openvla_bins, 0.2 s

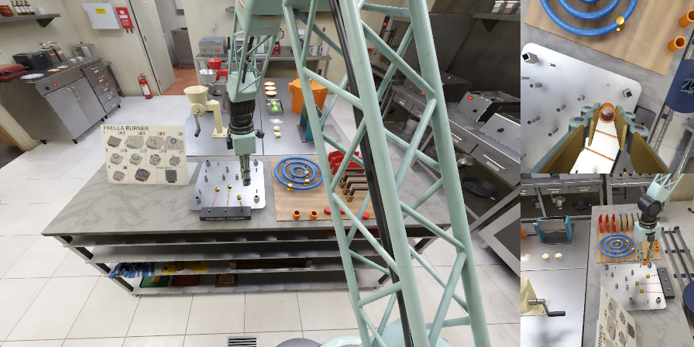R -64 19 864, 1 75 66, 24 63 -74, 30. Camera 726, 0 -75 -67

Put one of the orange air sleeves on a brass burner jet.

95 117 143 128 128 128 0
